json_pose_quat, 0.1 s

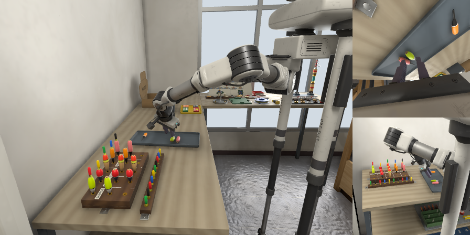R 716 -52 67, -8 -52 -85, 81 -53 25, 27. Base. Camera 657 866 457, 2 -95 -32, -100 -2 -2
{"arm": {"position": [0.716, -0.052, 0.067], "rotation": [0.223, 0.862, 0.428, -0.156], "gripper": 0.027}, "base": [0.000, 0.000, 0.000]}

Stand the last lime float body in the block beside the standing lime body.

{"arm": {"position": [0.717, -0.064, 0.060], "rotation": [0.211, 0.803, 0.513, -0.217]}}
